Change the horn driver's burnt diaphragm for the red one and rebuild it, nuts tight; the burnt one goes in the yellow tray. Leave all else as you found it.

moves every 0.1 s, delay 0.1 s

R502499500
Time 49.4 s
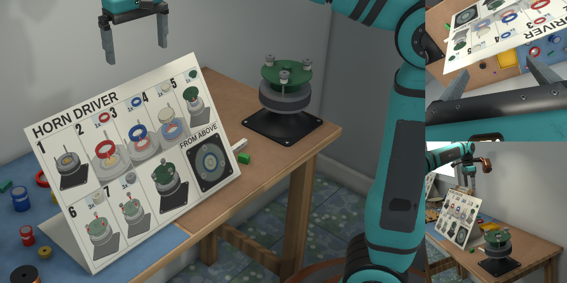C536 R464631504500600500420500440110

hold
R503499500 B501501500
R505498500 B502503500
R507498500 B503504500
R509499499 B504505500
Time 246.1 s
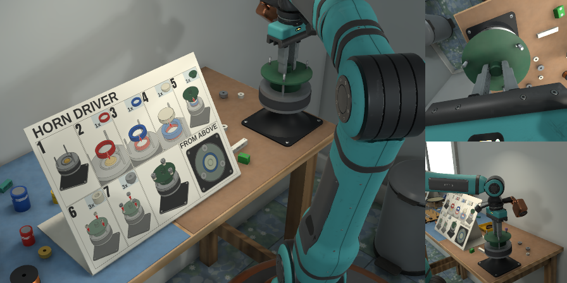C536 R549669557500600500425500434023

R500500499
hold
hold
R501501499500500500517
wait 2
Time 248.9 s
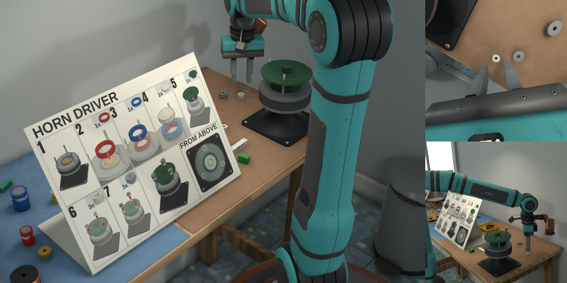C536 R523699591500600499401500490030

hold
hold
hold
hold
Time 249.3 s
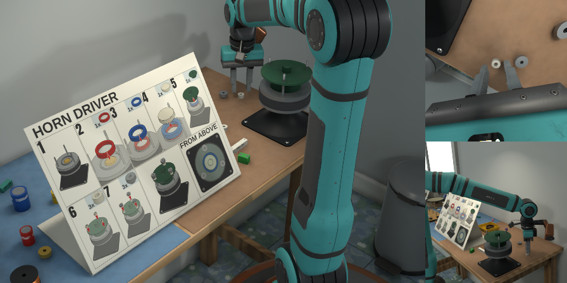C536 R523703591500600500401500489030

hold
R500503499
R500507499
R500511499
R501513499
R501510499
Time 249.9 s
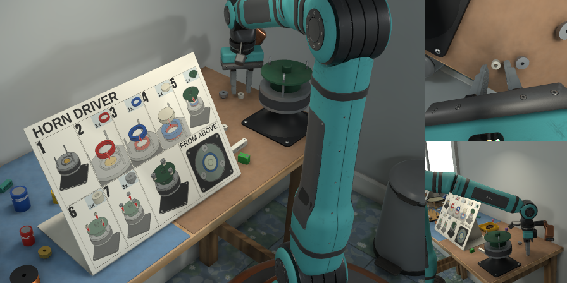C536 R523705591500600500401500489030

R500506500
R500502499
hold
R500499499500500500478
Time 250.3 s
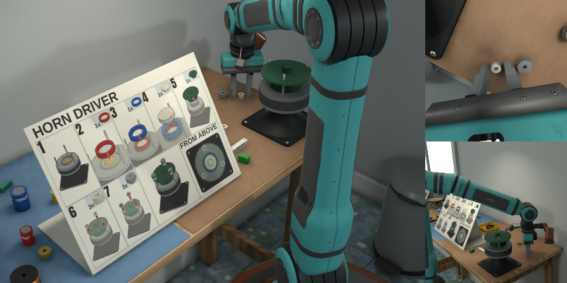C536 R523707591500600500401500489030

hold
hold
hold
hold
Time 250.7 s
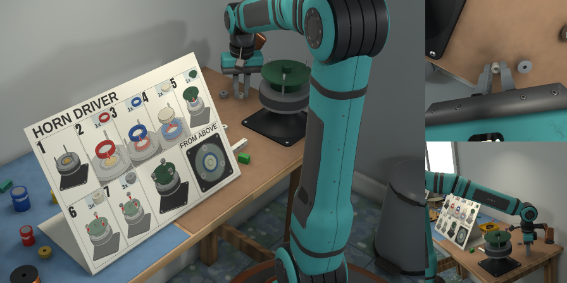C536 R523708591500600500401500489017

hold
R500491499
R500481499
R500462499
R500446499
R500432499
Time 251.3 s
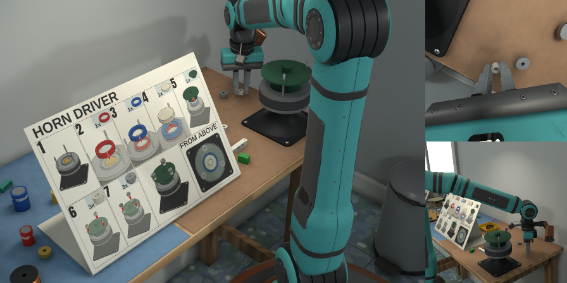C536 R523703591500600500401500489017

R501423498
R504419493
R510420485
R519428471
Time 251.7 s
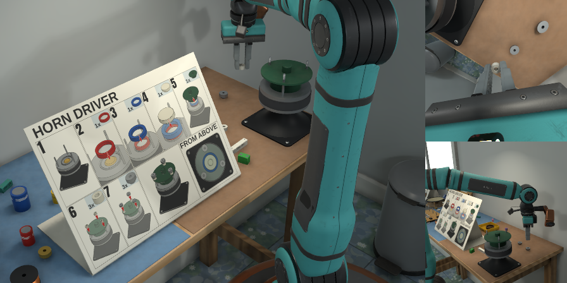C536 R523682591500600500401500489017

R528439457
R534458447
R536477443
R531495451
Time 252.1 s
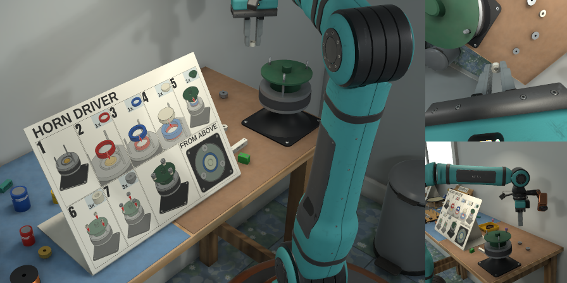C536 R530662580500600500401500489017

R524507462
R515509477
hold
R503502495
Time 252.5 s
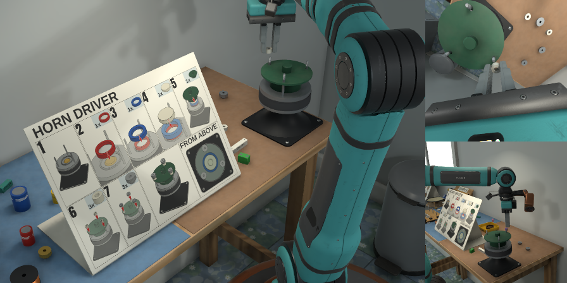C536 R539662567500600500401500489017

hold
hold
hold
R501501499
R501503499
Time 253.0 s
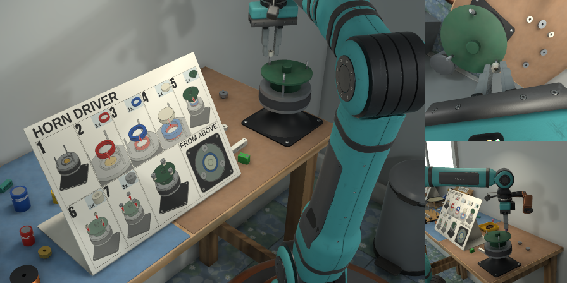C536 R539662566500600500401500489017

R500506499
R500509499
R500511499
R501513499
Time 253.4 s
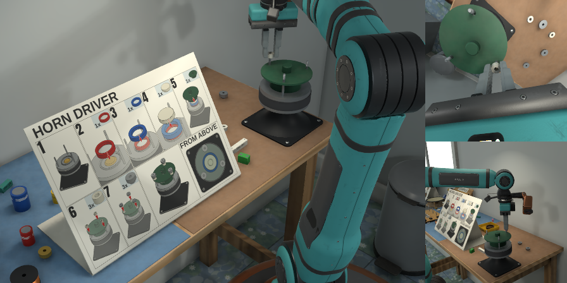C536 R539664566500600500401500489017

R501513499
R501512499
R500508499
hold
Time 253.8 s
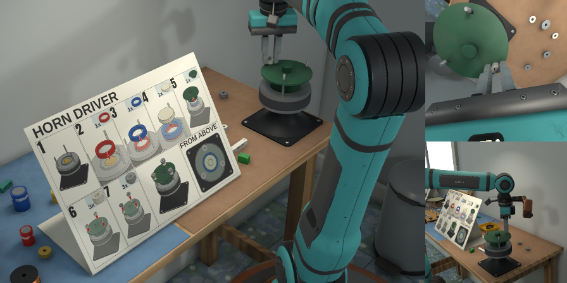C536 R539668566500600500401500489017

hold
hold
R500500499500500500514
hold
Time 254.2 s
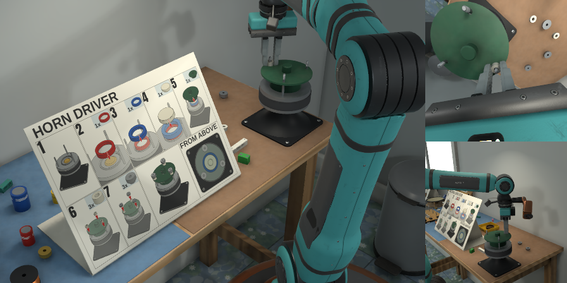C536 R539669566500600500401500489017

hold
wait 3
R501491499
R501483499
R501472499
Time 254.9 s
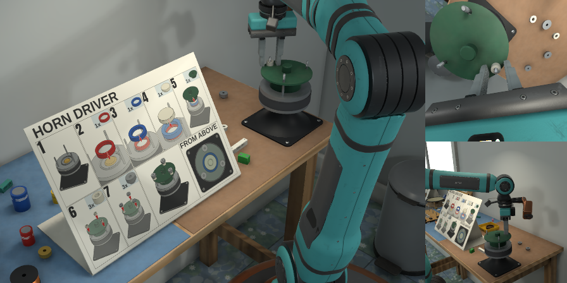C536 R539669566500600500401500489031

R499467499
R495471496500497500500
R488481492500491500500
R474490484500479500500
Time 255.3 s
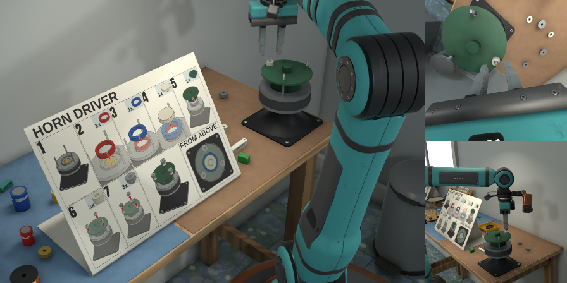C536 R538660566500600500401500488031

R459497476500468501500
R446506468500457501500
R439518464500452501500
R442536465500454501500
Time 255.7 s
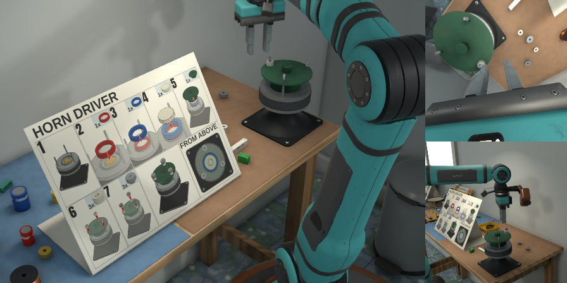C536 R528659560500600500407500462031

R451554470500461501500
R467568479499474501500
R481577487499485501500
R492578494
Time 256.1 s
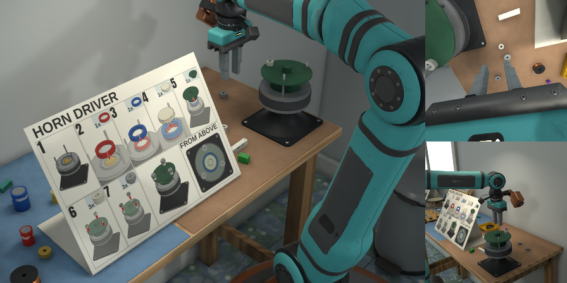C536 R511675551501600500434501425031

R497575497500497501500
R500561498
R500546498
R501527499
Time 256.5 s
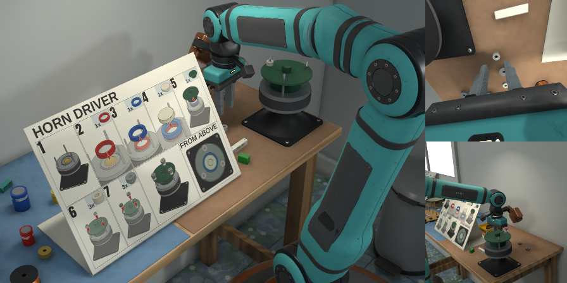C536 R510696550500600499437500422031

hold
R501504499
hold
hold
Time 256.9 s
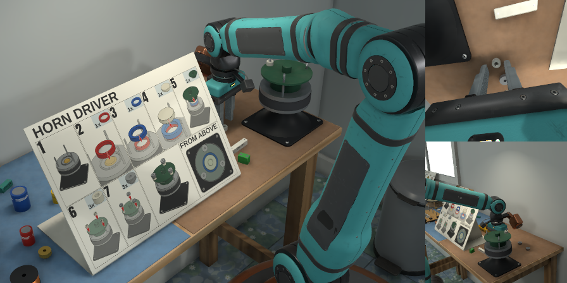C536 R510703550500600500437500422031

hold
R500504499
R500508499
R500512499
R500513500
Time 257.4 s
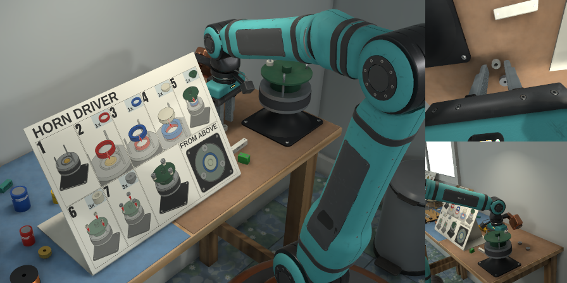C536 R510704550500600500437500422031

R500510500
hold
hold
hold
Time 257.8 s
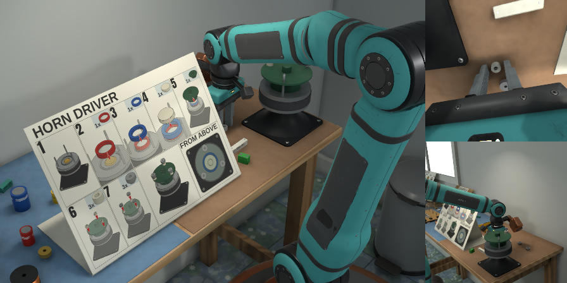C536 R510707550500600500437500422031

R500500499500500500478
hold
hold
hold
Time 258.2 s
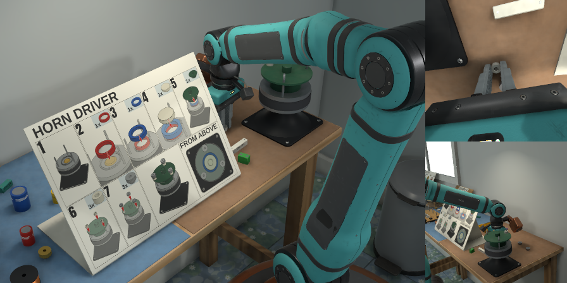C536 R510708550500600500437500422017

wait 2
R501489499
R501477499
R501456499
R500437500
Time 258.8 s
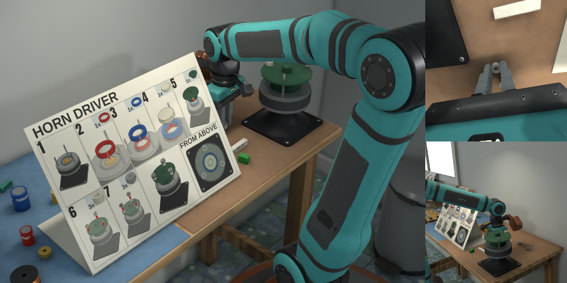C536 R510704550500600500437500422017

R501422500
R504415500
R515413502
R530415505
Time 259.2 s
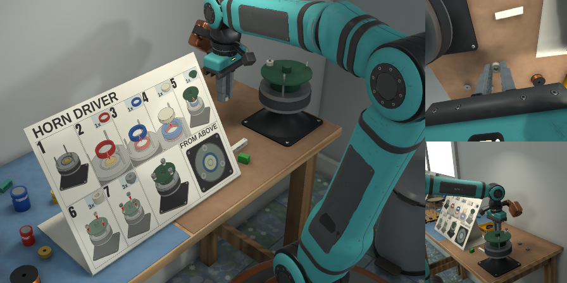C536 R511678550500600500437500422017

R551427510
R568444514
R579465516
R584481516
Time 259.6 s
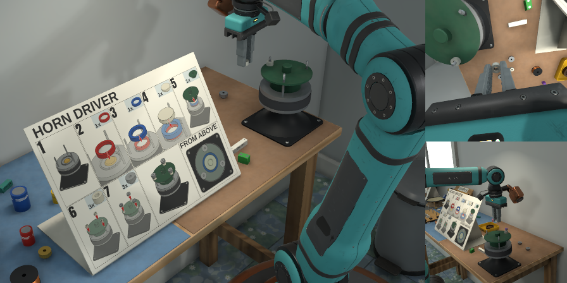C536 R525660553499600500437499422017

R585494516
R584503516
R572511514
R556517511
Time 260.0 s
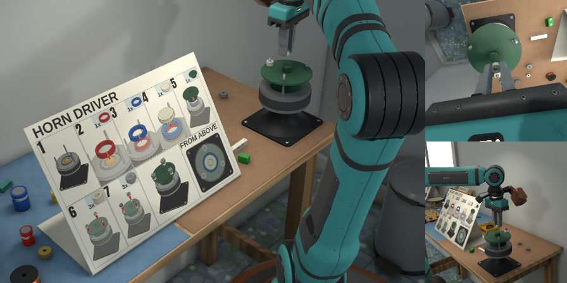C536 R553658559499600500437499422017

R536515506
hold
hold
hold
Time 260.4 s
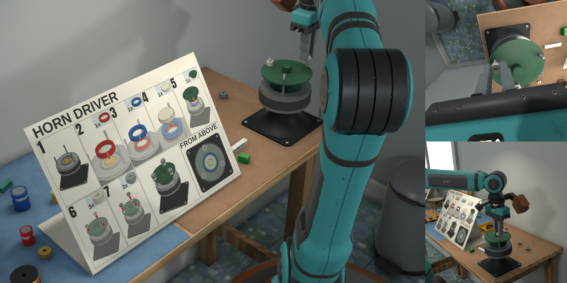C536 R561662560500600500437500422017

hold
R501500499
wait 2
R501501499
R501503499
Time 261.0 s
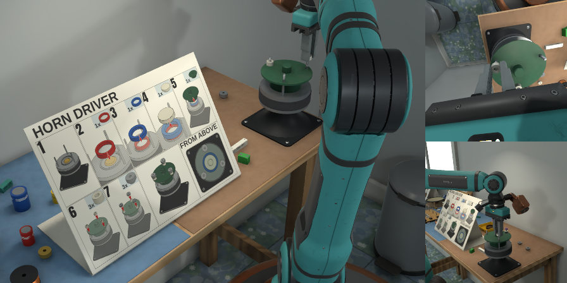C536 R562662560500600500437500422017

R501506499
R500509499
R500512499
R500513499
